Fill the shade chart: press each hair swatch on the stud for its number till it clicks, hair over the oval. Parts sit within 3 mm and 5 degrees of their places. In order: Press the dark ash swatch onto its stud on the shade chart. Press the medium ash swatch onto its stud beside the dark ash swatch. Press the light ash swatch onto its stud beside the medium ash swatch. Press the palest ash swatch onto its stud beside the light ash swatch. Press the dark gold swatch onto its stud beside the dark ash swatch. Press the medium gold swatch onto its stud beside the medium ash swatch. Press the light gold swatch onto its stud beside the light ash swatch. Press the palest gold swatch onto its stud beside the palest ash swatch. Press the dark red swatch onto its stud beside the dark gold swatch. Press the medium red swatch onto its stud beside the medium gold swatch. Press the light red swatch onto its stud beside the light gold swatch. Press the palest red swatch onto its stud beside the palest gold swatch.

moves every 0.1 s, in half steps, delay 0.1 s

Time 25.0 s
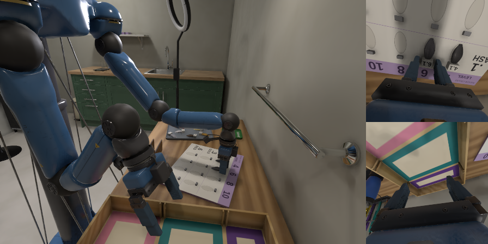C523 R493589326542589482540500592094e417593359 L548629419501600500542500591038e474571449

L500486500
L498472502
L491468513500490502500
L480470527500476502500
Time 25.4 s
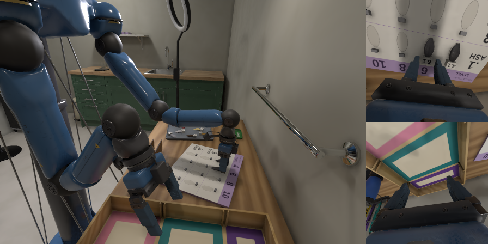C523 R493589326541589482540500592094e417593359 L548625419500600500541500591038e474571449

L467476546500460500500
L453484565500444500500
L442490580500428500500
L436494590500418500500
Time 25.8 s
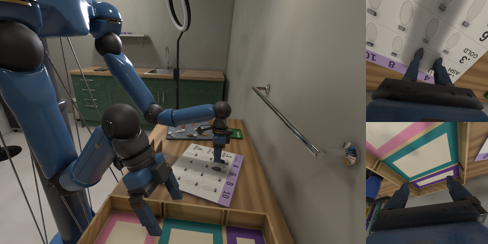C523 R493589326541589482540500592094e417593359 L540620431500600500507500600038e467578455

L433498594498416498500
L431502593496416494500
L431502593497416490500
L431500593497416492500
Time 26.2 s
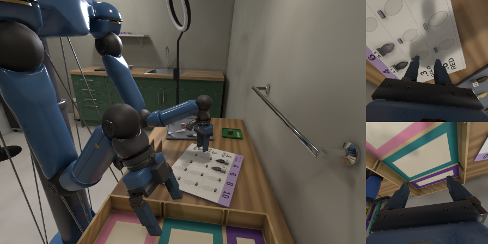C523 R493589326541589482540500592094e417593359 L525620451505600498447504584038e451588465

L431500593494416494500
L433502594494416494500
L433502596496416496500
L433502596496416500500
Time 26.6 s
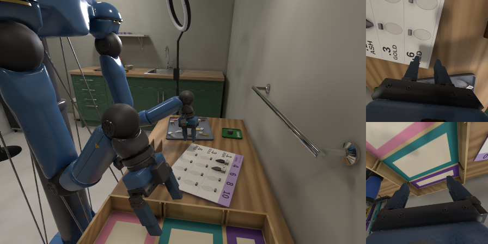C523 R493589326542589482540500592094e417593359 L510620471511599499407511536038e432593472

L433504594494416502500
L433508594496416502500
L433512594496416502500
L433512592496416504500
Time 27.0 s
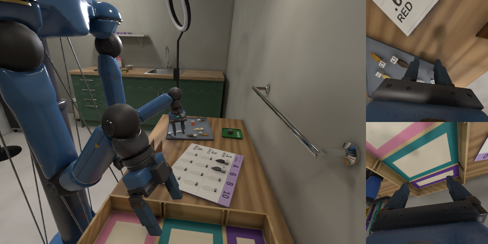C523 R493589326542589482540500592094e417593359 L495621492511599502404511473038e419595473

L442514580498428506500
L455514565498442506500
L471512544498460504500
L482508525500476502500
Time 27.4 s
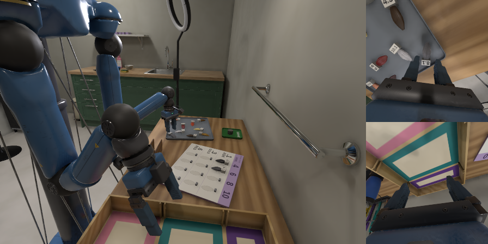C523 R493589326542589482540500592094e417593359 L484624507506600502429506430038e415594471

L493504512500490502500
hold
hold
L500500500
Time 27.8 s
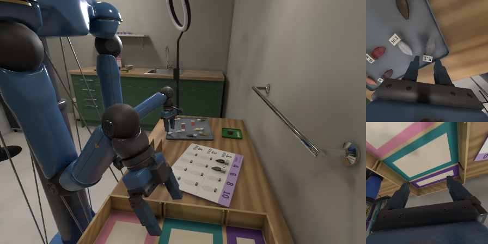C523 R493589326542589482540500592094e417593359 L482624509505600502434505425038e415594471

L500502500
L500516500498500506500
L500530498495500510500
L500526498497500508500
L500514500498500504474
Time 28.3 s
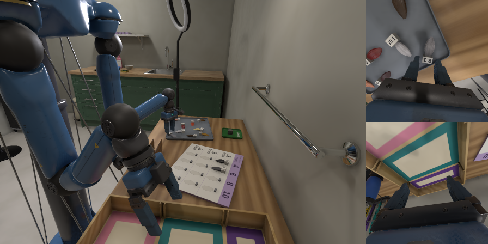C523 R493589326542589482540500592094e417593359 L482628509501600501434501425038e416595471

L500506500
hold
hold
hold
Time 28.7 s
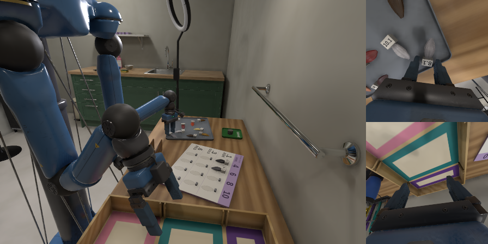C523 R493589326542589482540500592094e417593359 L482630509500600500434500425038e416595472

hold
hold
hold
hold
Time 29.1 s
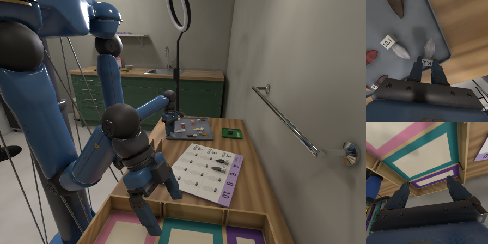C523 R493589326541589482540500592094e417593359 L482630509500600500434500425025e416595472

hold
L500496500502500498500
L500480500504500494500
L500464498505502490500
L507458486507510488500
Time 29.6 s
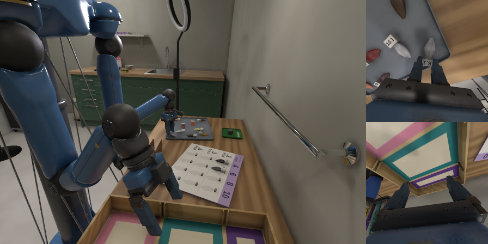C523 R493589326541589482540500592094e417593359 L482627509503600502434503425025e415595471

L516460469507522488500
L530470448505540490500
L541480427504556494500
L553488407506572496500
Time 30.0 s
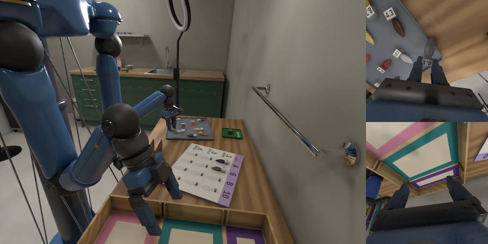C523 R493589326542589482540500592094e417593359 L487619500511599505419512442025e413594470

L557492396504580498500
L560496392504584500500
L562498392504584500500
L562500392504584500500
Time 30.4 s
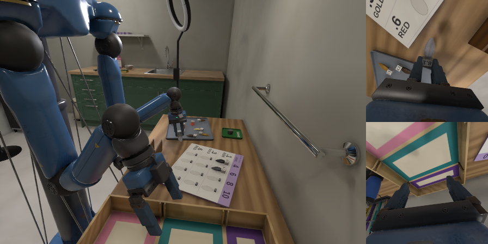C523 R493589326541589482540500592094e417593359 L500618478514599502401514499025e418595473

L560500392506584502500
L560500390506584504500
L562498390506584504500
L562498392506586506500
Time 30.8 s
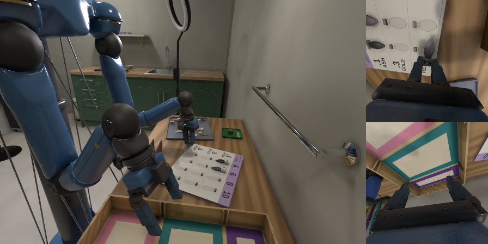C523 R493589326541589481540500592094e417593359 L513618454511599499419510558025e433593470

L562500390505586508500
L562502390505584508500
L562504392505584508500
L562504392506584506500
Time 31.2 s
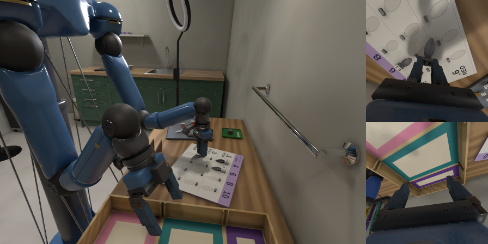C523 R493589326541589481540500592094e417593359 L526619430504600499471502596025e451587460

L560506394504582504500
L552506409500572502500
L541506429498558502500
L527506454498540500500
